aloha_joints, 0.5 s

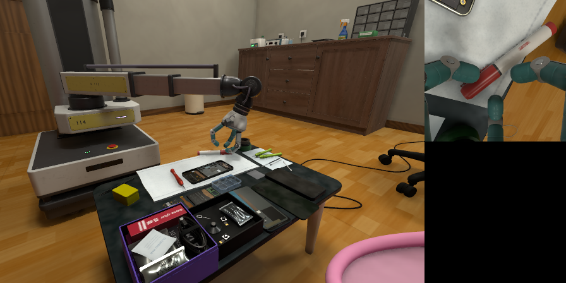R joints -38 146 166 -9 -112 -143, 596 374 300, -21 -34 -92, -98 5 20, 36, tips 0 -26 133, 23 13 132, -22 13 133. Torso joints 45. Camera 1163 -73 599, -77 54 -35, 58 82 0
[-0.655, 0.146, 0.166, -0.159, -1.953, -2.500, 0.25, 0.000, -0.026, 0.133, 0.023, 0.013, 0.132, -0.022, 0.013, 0.133, 0.045]

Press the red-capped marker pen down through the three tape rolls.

[-0.656, 0.146, 0.166, -0.159, -1.954, -2.500, 0.25, 0.000, -0.026, 0.133, 0.022, 0.013, 0.133, -0.022, 0.013, 0.133, 0.028]
